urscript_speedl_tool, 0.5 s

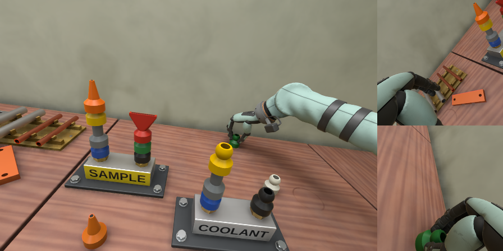R 190 273 480, 1 99 12, -74 -7 67, 15, tips 13 23 104, 18 49 105, 3 52 105. L -379 99 178, 0 100 0, -14 0 -99, 81, tips 13 10 103, 18 -89 104, 3 -90 105. Base. Camera 302, 6 46 89, 99 -14 0

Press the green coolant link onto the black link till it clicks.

speedl(in_tool([0.014, 0.016, -0.064, 0.03, 0.02, -0.09]), a=5) # right
rq_move(255) # right
set_thumb([0.000, -0.003, 0.002]) # right
set_index([0.001, 0.000, 0.002]) # right
set_middle([0.000, 0.000, 0.000]) # right
speedl(in_tool([0.001, 0.000, 0.000, 0.00, 0.00, 0.00]), a=5) # left
rq_move(0) # left
set_thumb([0.000, 0.000, 0.000]) # left
set_index([0.000, 0.000, 0.000]) # left
set_middle([0.000, 0.000, 0.000]) # left
set_base([0.000, 0.000, 0.000])
